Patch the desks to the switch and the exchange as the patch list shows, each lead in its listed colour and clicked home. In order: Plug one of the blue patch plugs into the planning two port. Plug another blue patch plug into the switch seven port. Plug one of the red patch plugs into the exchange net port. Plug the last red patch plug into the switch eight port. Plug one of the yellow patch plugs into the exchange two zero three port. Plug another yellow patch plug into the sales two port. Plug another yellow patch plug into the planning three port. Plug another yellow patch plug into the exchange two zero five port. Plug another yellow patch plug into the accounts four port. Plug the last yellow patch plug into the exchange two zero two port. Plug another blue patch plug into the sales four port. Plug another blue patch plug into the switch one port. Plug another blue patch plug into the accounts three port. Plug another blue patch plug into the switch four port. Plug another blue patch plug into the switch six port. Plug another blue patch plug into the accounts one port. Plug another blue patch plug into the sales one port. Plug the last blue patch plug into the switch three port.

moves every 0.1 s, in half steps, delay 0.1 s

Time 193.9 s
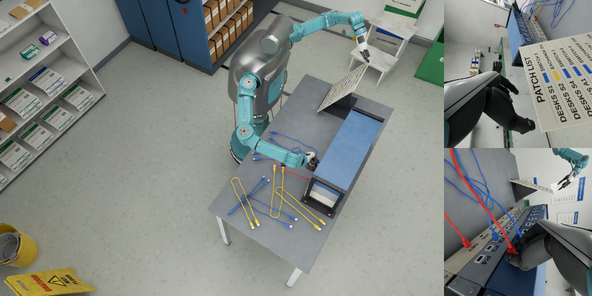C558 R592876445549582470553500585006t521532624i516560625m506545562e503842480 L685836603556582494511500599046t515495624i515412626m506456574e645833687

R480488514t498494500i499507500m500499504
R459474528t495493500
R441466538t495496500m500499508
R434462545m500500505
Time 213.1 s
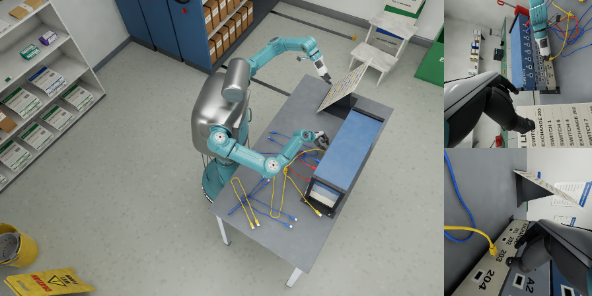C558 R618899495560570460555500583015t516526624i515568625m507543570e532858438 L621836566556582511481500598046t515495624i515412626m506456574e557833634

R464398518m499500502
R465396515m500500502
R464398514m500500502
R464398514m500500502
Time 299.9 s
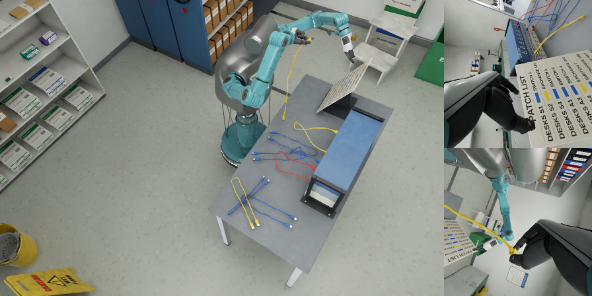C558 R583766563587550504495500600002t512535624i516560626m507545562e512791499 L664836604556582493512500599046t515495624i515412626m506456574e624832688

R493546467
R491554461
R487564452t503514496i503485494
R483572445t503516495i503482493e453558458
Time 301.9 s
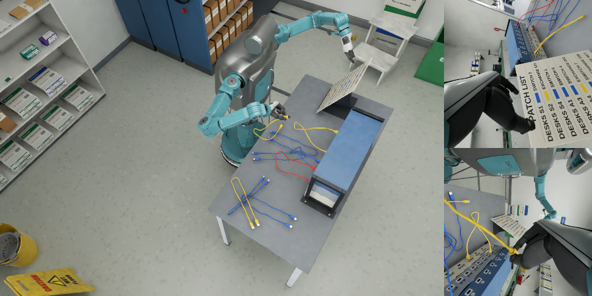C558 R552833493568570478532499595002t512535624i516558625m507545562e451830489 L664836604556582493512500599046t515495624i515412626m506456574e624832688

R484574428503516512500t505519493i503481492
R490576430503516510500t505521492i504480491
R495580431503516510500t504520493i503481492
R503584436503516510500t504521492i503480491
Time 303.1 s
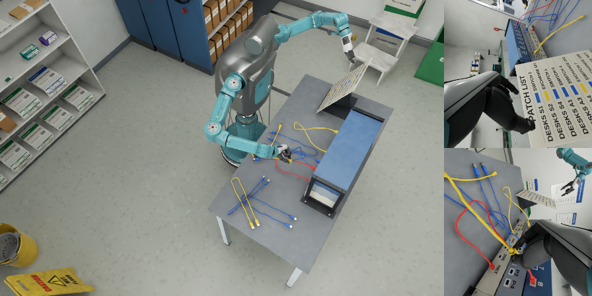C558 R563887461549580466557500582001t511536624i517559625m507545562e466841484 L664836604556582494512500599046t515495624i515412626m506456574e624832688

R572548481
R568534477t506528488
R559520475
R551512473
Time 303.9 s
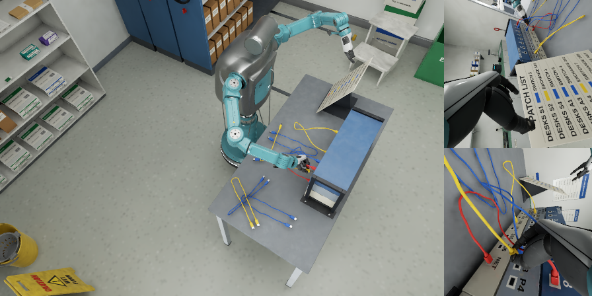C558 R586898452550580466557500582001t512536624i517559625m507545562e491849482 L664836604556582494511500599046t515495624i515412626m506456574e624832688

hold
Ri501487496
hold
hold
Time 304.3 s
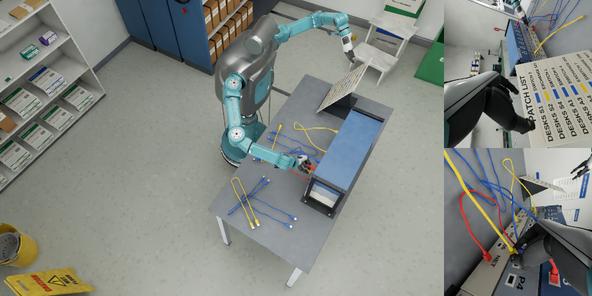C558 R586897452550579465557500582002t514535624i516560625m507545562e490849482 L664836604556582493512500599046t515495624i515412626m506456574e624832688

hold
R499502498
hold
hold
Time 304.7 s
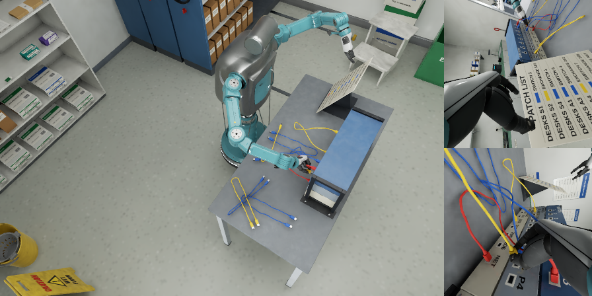C558 R586898452550579465557500582002t514535624i516560626m507545562e490849482 L664836604556582493512500599046t515495624i515412626m506456574e624832688

hold
hold
hold
hold
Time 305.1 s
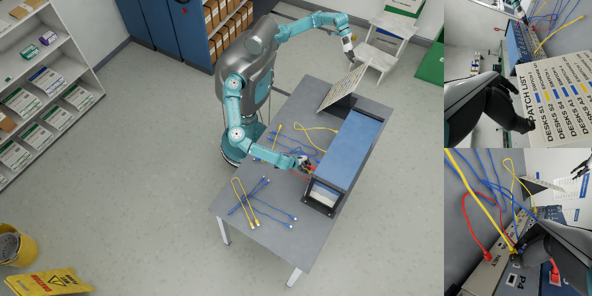C558 R586898452550579465557500582002t514535624i516560626m507545562e490849482 L664836604556582493512500599046t515495624i515412626m506456574e624832688

R503500498502502503500
R507500496507502508500
R507498496510502510500
R509498495510502510500
R508500493507502508500
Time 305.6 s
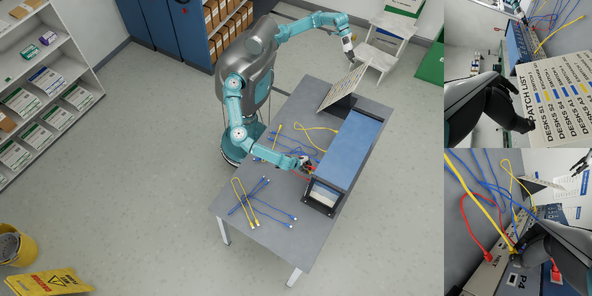C558 R587898451545584469558499581002t514535624i516560626m507545562e496848483 L664836604556582494511500599046t515495624i515412626m506456574e624832688

R510500494503502505500
R510500494
R510500494i502485495
R509500492t502517494i503483493
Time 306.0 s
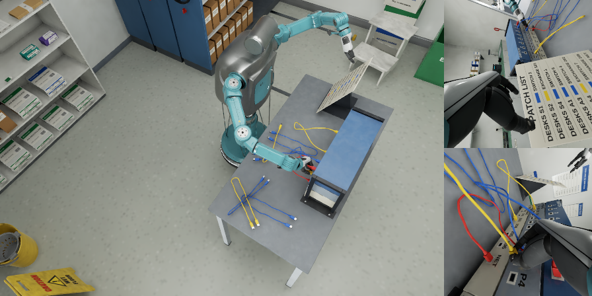C558 R589898450542586471559499581002t514535624i516560626m507545562e500848483 L664836604556582493512500599046t515495624i515412626m506456574e624832688

R510500494t503520493i504480492
R509498492t503523491i504477490
R511498491t503525490i504475489
R510500494t503528488i502473487
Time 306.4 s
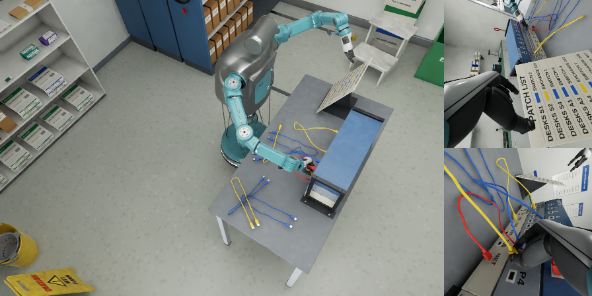C558 R590898449542586470559499581002t516536624i521559626m507545562e502848484 L664836604556582493512500599046t515495624i515412626m506456574e624832688

hold
R502500499i502473487
hold
hold
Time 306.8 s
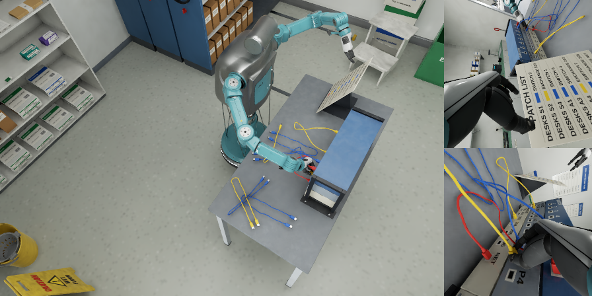C558 R590898449543586470559499581002t514535624i516559625m507545562e502848484 L664836604556582493512500599046t515495624i515412626m506456574e624832688

hold
hold
hold
R511498496500504500500t505531486i505470485
R519498494500508500500t505532485
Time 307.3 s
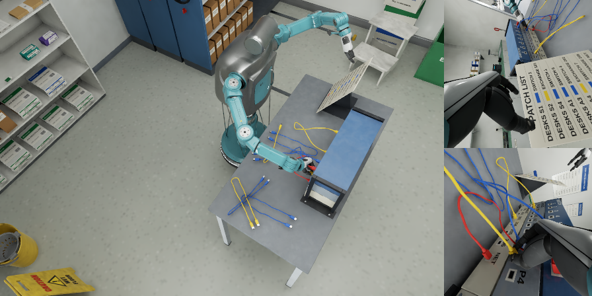C558 R590898449542586470560498580002t514535624i516559625m507545562e502848484 L664836604556582493512500599046t515495624i515412626m506456574e624832688

R524498489500508500500
R523498484
R522500483498500501500
R519500485
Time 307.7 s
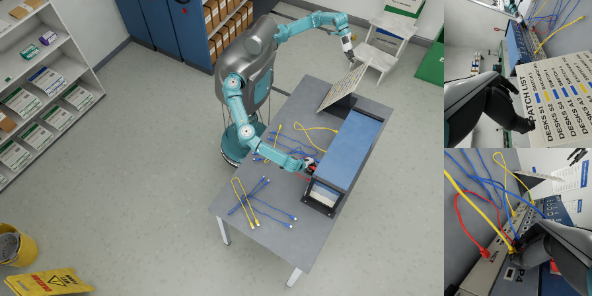C558 R592898448542586470561498579001t516536624i517559625m507545562e506848485 L664836604556582493512500599046t515495624i515412626m506456574e624832688

R518500487498504501500
R520498491500508500500
R520500491
R521500488500502500500
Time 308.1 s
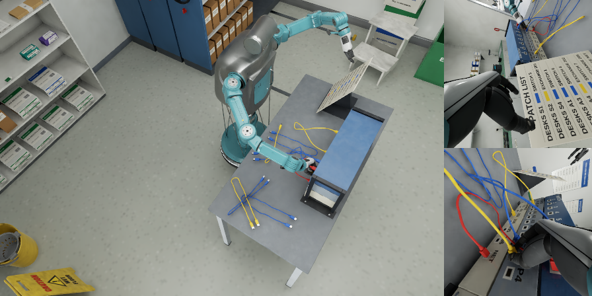C558 R592897448541586469562498578001t517536624i517559625m507545562e506848485 L663836604556582493512500599046t515495624i515412626m506456574e624832688

hold
hold
hold
R509500495t502531486
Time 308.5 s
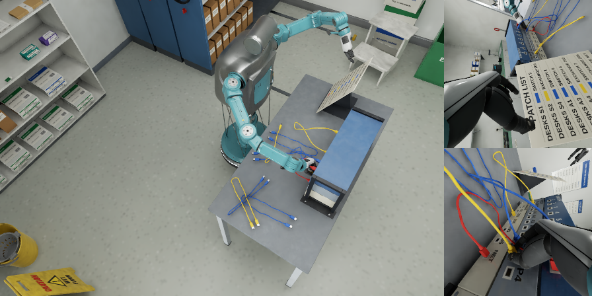C558 R593897448542586469561499579001t517536624i517559625m507545562e507848485 L663836604556582493512500599046t515495624i515412626m506456574e624832688

R498500501t501522491i503478490m499500502
R498500504t499505497i500495497m499499506
Rt499492500i499507500m499500508
Rt500491500i500509500m500499510
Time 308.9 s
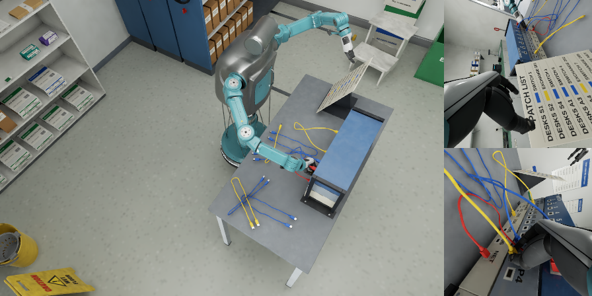C558 R592898448541586469562498578004t515534624i516560625m506544566e503848484 L664836604556582494511500599046t515495624i515412626m506456574e624832688

R499496503t500490501i499509501m500500509
R480486514t500494501i499508501m500500508
R460472527t500498500
R442460540t500501500i499505501m499500504
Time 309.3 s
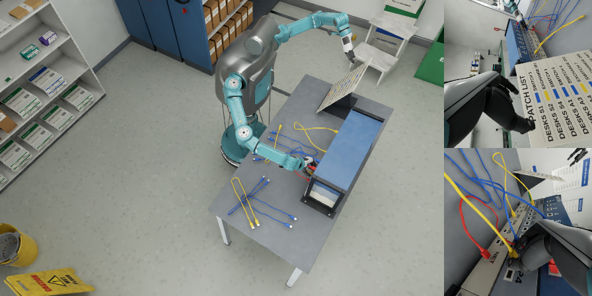C558 R588895451541586468563499578017t515525625i515569626m506544576e496847482 L664836604556582494512500599046t515495624i515412626m506456574e624832688

R434454545i500501500m499500501e403470491
R427448546i500497500
R425442543500502500500m500500498
R424432537500506500500
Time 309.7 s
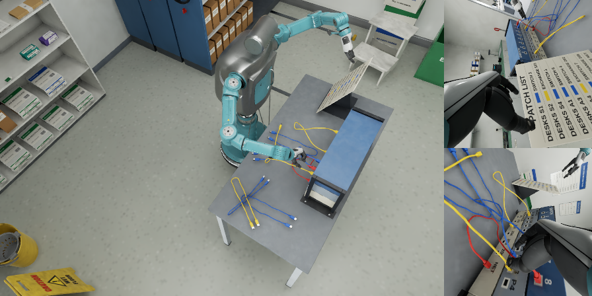C558 R573884460541585467563499577015t515526624i515569626m506544577e475841482 L664836604556582493512500599046t515495624i515412626m506456574e624832688

R427424530500512500500m501500498
R432418523500520500500m500500498
R437416515499526498500
R438412513499528498500
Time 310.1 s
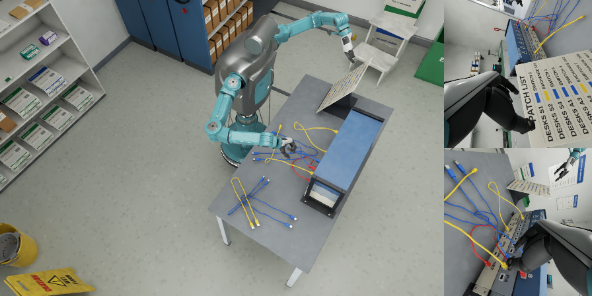C558 R559867465537584461573499568015t515526624i515568626m506544574e458834486 L664836604556582493512500599046t515495624i515412626m506456574e624832688

R439414514497528499500
R442418512497528499500
R447422512497526499500
R450430510497520499500
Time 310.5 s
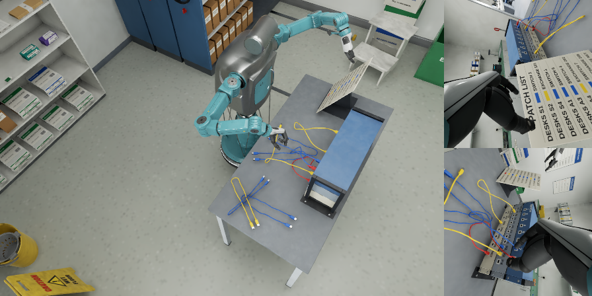C558 R546849468529583452586500552015t515526624i515568626m506544574e448830491 L664836604556582493512500599046t515495624i515412626m506456574e624832688

R455438510499516498500
R463448508500512500500
R469458506500510500500
R483474503
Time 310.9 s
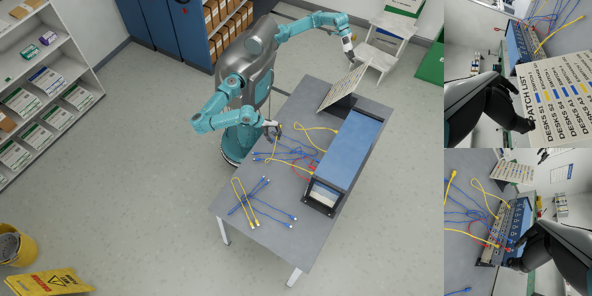C558 R537837469524582449590500543015t515526624i515568626m506544574e444829494 L664836604556582493512500599046t515495624i515412626m506456574e624832688

R494490501
hold
hold
B500499499
B500494498
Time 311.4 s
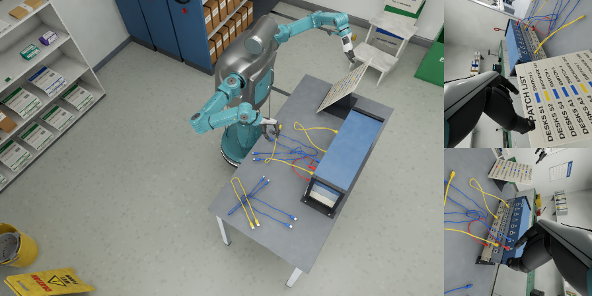C558 R537836470524582449591500542015t515526624i515568626m506544574e443829494 L664836604556582493512500599046t515495624i515412626m506456574e624832688

B501488497
B501482496
B502475495
B502469493
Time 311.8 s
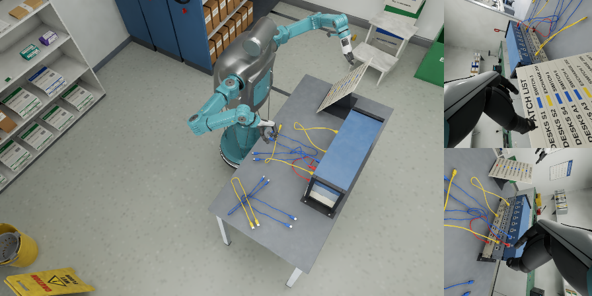C558 R532836464524582449591500541015t515526624i515568626m506544574e438829488 L661836597556582493513500599046t515495624i515412626m506456574e621832680

B502464492
B502459491
B503454489
B503450488
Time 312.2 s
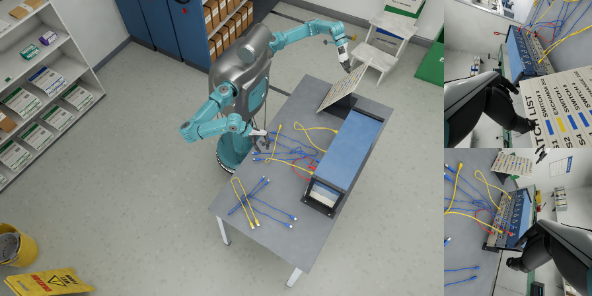C558 R519836449522582448592500539015t515526624i515568626m506544574e424829475 L651836579556582491515500599046t515495624i515412626m506456574e613832661

B503445487
B503441487
B503438486
B504435485
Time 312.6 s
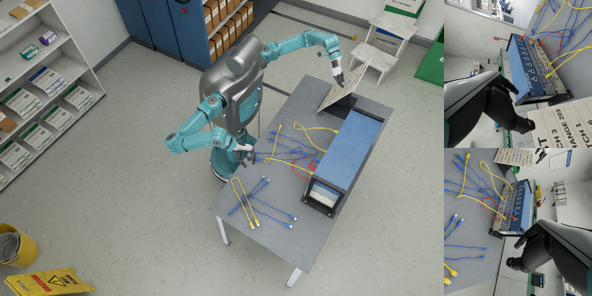C558 R499836428520582447594500535015t515526624i515568626m506544574e405829457 L636836552556582489519500598046t515495624i515412626m506456574e601832635

B504433484
B504431484
B504430484
B504429484
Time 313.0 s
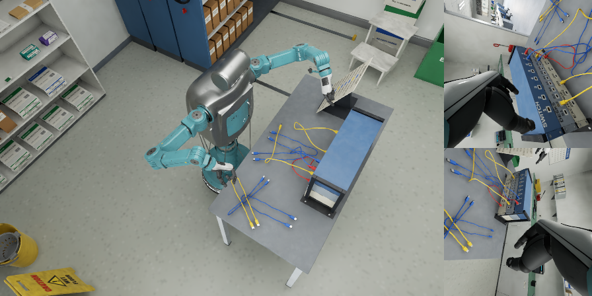C558 R473836403518583446595500531015t515526624i515568626m506544574e380829436 L617836520555582486524500597046t515495624i515412626m506456574e585832604

B503428483
B503429483
B504430484
B504431484
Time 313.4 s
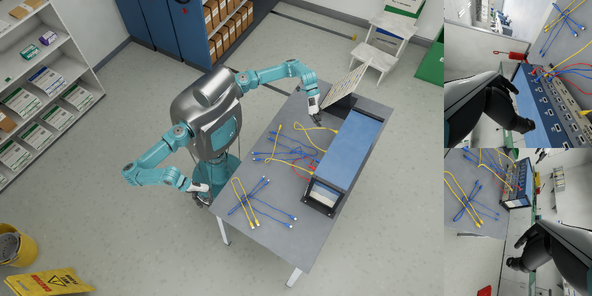C558 R444836378515583446597500526015t515526624i515568626m506544574e354829417 L594836488554582484529500596046t515495624i515412626m506456574e567832574

B504433485
B503435485
B503438486
B503442487
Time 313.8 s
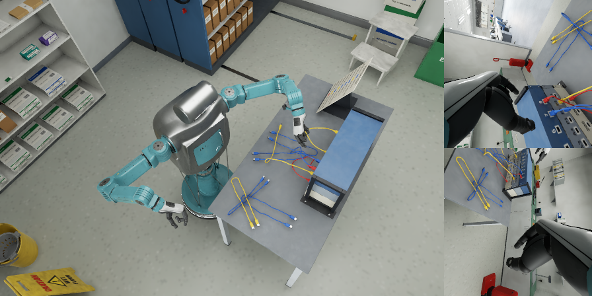C558 R417836356512583445598500521015t515526624i515568626m506544574e329829399 L572836459553582481533500594046t515495624i515412626m506456574e549832547

B503446487
B503451488
B503455490
B503460491
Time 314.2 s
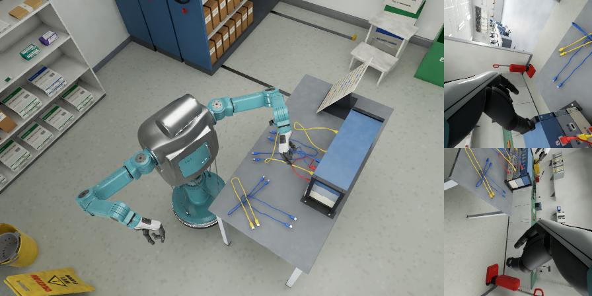C558 R395836340510583444598499517015t515526624i515568626m506544574e309829387 L553836437553582479537500593046t515495624i515412626m506456574e535832526

B502465492
B502471493
B501477494
B501483496
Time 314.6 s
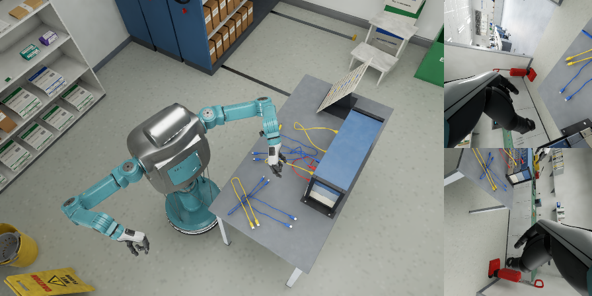C558 R381836330509583444599499515015t515526624i515568626m506544574e297829380 L541836423552582478539500592046t515495624i515412626m506456574e526832514

B501489498
B501495499
hold
hold
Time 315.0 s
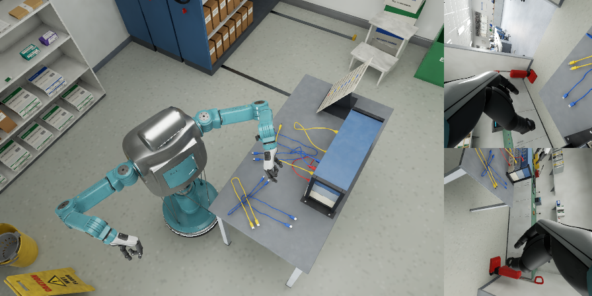C558 R377836328509583444599499514015t515526624i515568626m506544574e295829378 L538836419552582478540500592046t515495624i515412626m506456574e524832511

hold
hold
L504512523500496500500t500499500
L507526549500492500500t500493500i500506500
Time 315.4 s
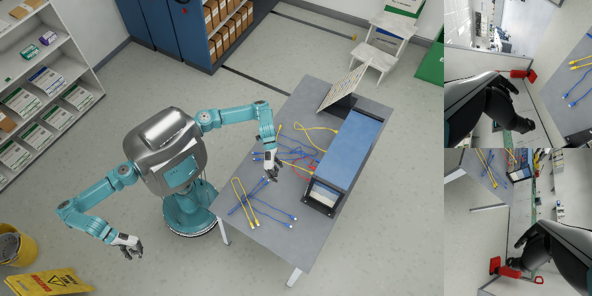C558 R377836328508583444599500514015t515526624i515568626m506544574e295829378 L538836420552582478540500592046t515495624i515412626m506456574e523833514

L509536568499482498500t500488500i500511500
L512542576498474497500t500489500
L513548583500468496500t500490500i500511500
L514550589501468497500t500491500i500512500
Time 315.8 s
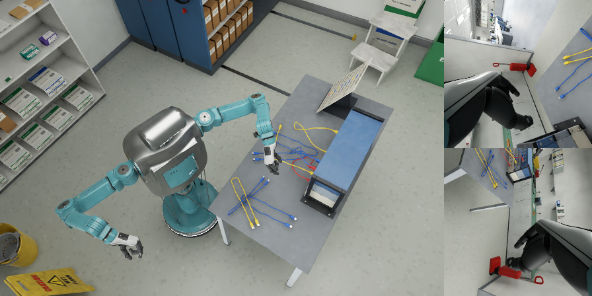C558 R377836328509583444599500514015t515526624i515568626m506544574e295829378 L540844435556581485525500597030t515484625i515422626m506456574e517832532

L515550591499468498500t500492500i500506500
L516550592499468498500t500496500i500506500
L513550592501468497500t500494499i501510498m500500499
L513550592501468497500t500499500i500503500m499500500e435472563
